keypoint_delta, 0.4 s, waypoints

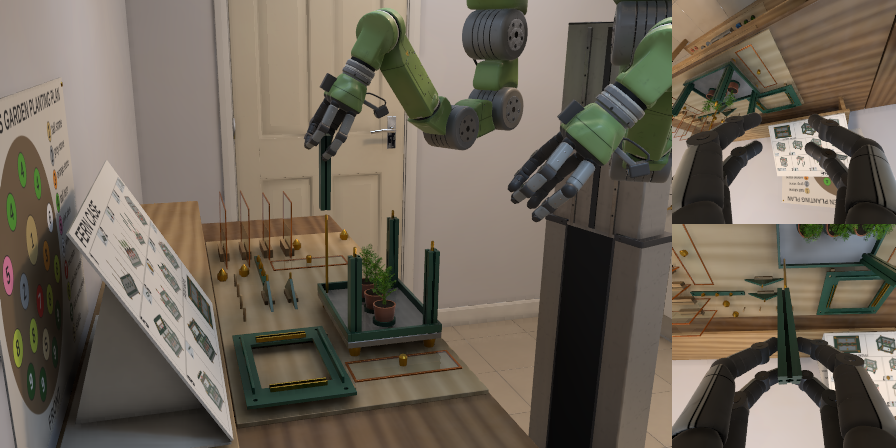R -38 207 1279, -49 86 -11, 23 0 -97, 13, tips 19 -11 146, 18 18 146, -18 5 143, -18 -5 143. L 265 215 888, -63 76 12, -19 0 -98, 52, tips 18 34 147, 18 -33 146, -18 -33 146, -18 34 146. Base. Camera 550, 0 27 96, 100 1 0

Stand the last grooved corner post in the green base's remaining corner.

R502503496504501488498501512t500528484i500461477m500472481r500528481 L499500501500499496502499505t500499499i500500500m500500500r500500500 B500500500
